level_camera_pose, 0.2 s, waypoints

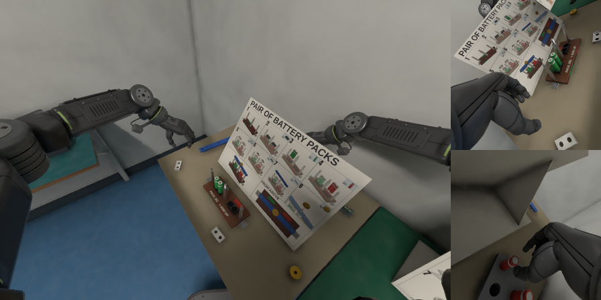R 301 504 441, 0 100 0, -81 0 59, 17, tips 12 19 104, 12 60 105, 5 37 62, -9 34 56, -18 33 50. L -158 454 442, 0 100 0, -100 0 0, 41, tips 13 -13 104, 18 -66 105, 3 -66 105, -10 -66 102, -23 -68 92. Base. Camera 600, 0 74 68, 100 0 0
R575626360500600500419500559017t500500500i500500500m500500500r500500500l500500500 L461613360500600500400500500041t500500500i500500500m500500500r500500500l500500500 B500500500

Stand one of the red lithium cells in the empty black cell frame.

R575632361500600500419500559017m500500499r500500499l499500500 L460613360500600500400500500041i500499500m500501499 B500500501
